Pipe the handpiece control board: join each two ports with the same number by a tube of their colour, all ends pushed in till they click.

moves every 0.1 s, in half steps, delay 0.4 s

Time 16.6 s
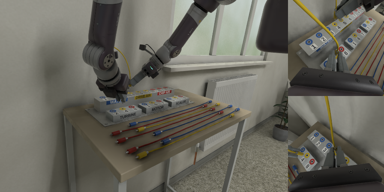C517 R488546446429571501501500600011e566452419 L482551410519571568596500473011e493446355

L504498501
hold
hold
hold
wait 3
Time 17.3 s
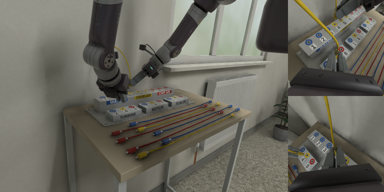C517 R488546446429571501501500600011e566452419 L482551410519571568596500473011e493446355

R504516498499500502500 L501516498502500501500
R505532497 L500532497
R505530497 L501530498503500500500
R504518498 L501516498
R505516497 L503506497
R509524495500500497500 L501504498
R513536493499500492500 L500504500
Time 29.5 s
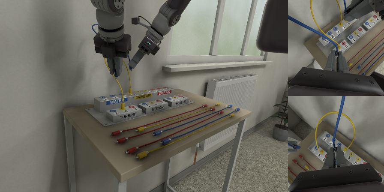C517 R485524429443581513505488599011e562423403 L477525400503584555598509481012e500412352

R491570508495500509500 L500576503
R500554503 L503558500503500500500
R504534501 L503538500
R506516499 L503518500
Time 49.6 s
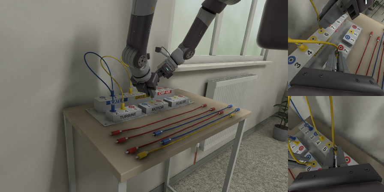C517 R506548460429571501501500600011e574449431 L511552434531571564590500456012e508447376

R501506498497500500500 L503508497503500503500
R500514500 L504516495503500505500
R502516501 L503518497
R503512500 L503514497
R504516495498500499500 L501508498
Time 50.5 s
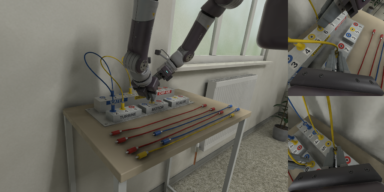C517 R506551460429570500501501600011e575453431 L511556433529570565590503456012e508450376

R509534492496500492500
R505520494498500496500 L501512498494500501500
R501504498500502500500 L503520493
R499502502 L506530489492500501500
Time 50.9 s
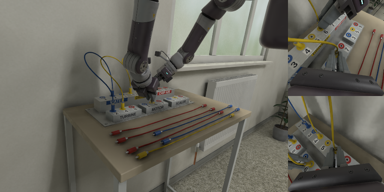C517 R506553460429571500501501600012e574456431 L511556433529570565590503456012e508452376

L507536488487498503500
L507530488
L506528489492500501500
R500498500500500500500 L503514493496500499500
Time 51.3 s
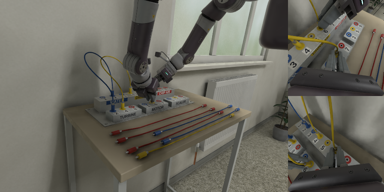C517 R506553460429570500501501600011e575456431 L511557433530570565590503456012e508452376

R501496498 L501502498499500502500
L501498498499500502500
hold
hold
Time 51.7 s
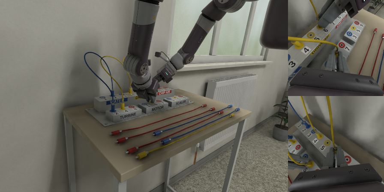C517 R506553460429570500502502600011e575456431 L511558433529570565590503457012e508453376

R501496498500500500510 L501498498500500500510
R501496498500500500507 L501498498500500500507
hold
hold
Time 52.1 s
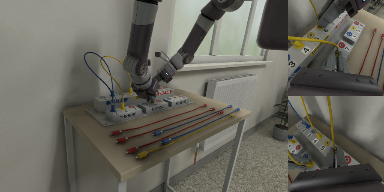C517 R506553460429570500502502600011e575455431 L511558433529570565590503457012e508452376

R505494497 L499494494
R513488497 L497488487
R528474497 L492474475
R547456497501500498500 L483454458499500502500
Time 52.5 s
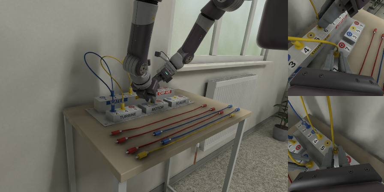C517 R506553460429570500502502600018e575455431 L511558433529570565590502457019e508452376

R557444497505500494500 L477438443493498505500
R561440495507500488500 L474430433488496508500
R561442498511500480500 L471426430484494513500
R558446498513500477500 L469424431481494518500
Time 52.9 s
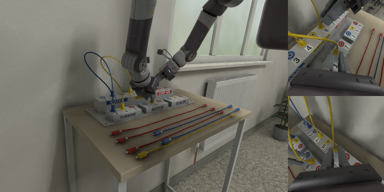C517 R510549460429570500502502600018e576451432 L509554430529570565590503457019e507449374

R554450497516500474500 L472432436478496521500
R552456493517498473500 L476442444478498524500
R550464492518496471500 L479456452479502526500
R553472489520494470500 L481468459476506527500
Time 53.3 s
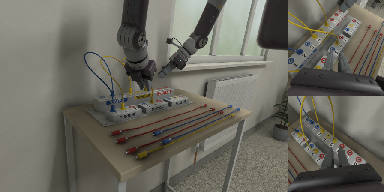C517 R522536460436577506502495600018e581433432 L503539416521578559591506460019e504430367

R557478487519494467500 L482478462473506527500
R561486485516492464500 L480486458473504527500
R562492484513492464500 L480492455473504524500
R565498483513492464500 L480496455472504521500
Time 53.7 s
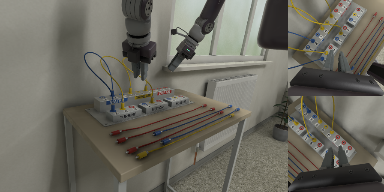C517 R533528459452586516498481598018e583418426 L498528404505588546589516458019e509412361

R565504483512492463500 L478502457472504521500
R566510482509492464500e488494490 L480508455471504520500
R564516482507492462500e485506493 L481514456469504519500
R559518484505492463500e481512495 L481518459471504517500
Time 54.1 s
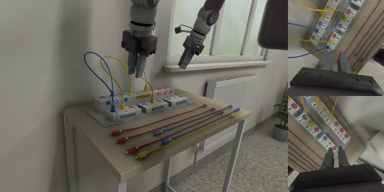C517 R548525457476594525485471594018e584409419 L493525394488596526584524451019e516405359

R558522485505490463500 L482522462469504516500
R554528484505490463500 L483526463467506515500
R547532487502490463500 L485530467469506513500
R543536488502490463500 L487534471470506515500
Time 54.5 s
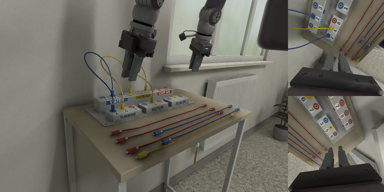C517 R559527454497595530473471592018e582408417 L489527386477597508579524444019e518406361

R536540491502488463500 L489538476470506515500
R529544493502488466500 L492542478469508513500
R523548493502488466500 L493548484469510513500
R517554495504486467500 L496554489470510515500
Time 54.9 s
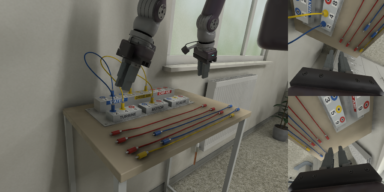C517 R571535451523592533457480588018e575416417 L485535378466593485574516435019e517416369

R510560498504486467500 L499560494470510515500
R504564498504486470500 L500564497472510516500
R503558497506488477500 L501556498477508515500
R500542497504492485500 L503540500486506511500
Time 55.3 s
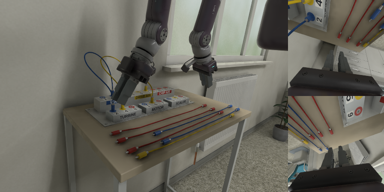C517 R576546450543582537445491583018e567432417 L483545375456583467569507428019e518431377

R500522497503496493500 L503524500492504507500
R501508498
hold
hold
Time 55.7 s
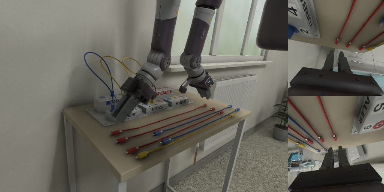C517 R577557450554572543438499578018e562447415 L482556375447573456565501424019e521447383

hold
R501498498
hold
hold
R500508500 L500508500500504500500
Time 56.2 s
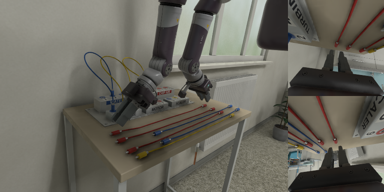C517 R576559450555571545437500578018e561452414 L483559375445571455564500423019e523452384

R498518499500498500500 L500520500500506500500
R498528499 L502530501
R497532500500498500500 L500532503500504500500
R500526500 L500524500
R501514498 L500514500
R501504498
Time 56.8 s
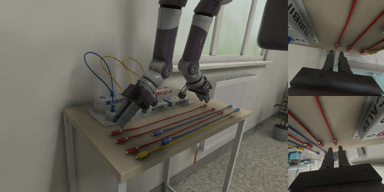C517 R576562450554571545436500577018e561456414 L482562375444570456562500421019e523456384

L501500498
R501500498
R501500498500500500482 L501500498501500498482
hold
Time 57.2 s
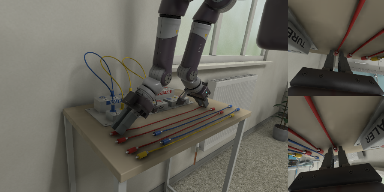C517 R576567450554571545436500577018e561460414 L482567376444570457561500420019e523460383

L503500497500500500500
hold
hold
L501500498
